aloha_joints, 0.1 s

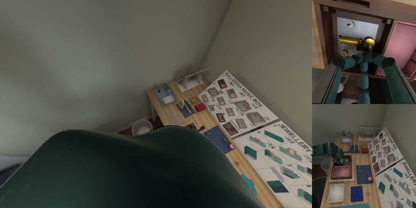R joints 41 -12 118 38 -91 114, 312 -110 831, 0 0 -100, -85 -52 0, 4, tips 0 -10 153, 9 5 153, -9 5 152. Torso joints 730. Base. Camera 88 30 1607, 43 22 -88, 45 -89 0
[0.709, -0.207, 2.059, 0.659, -1.591, 1.987, 0.03, 0.000, -0.010, 0.153, 0.009, 0.005, 0.153, -0.009, 0.005, 0.152, 0.730, 0.000, 0.000, 0.000]

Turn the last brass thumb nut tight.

[0.710, -0.214, 2.042, 0.659, -1.563, 1.985, 0.03, 0.000, -0.010, 0.153, 0.009, 0.005, 0.153, -0.009, 0.005, 0.153, 0.730, 0.000, 0.000, 0.000]
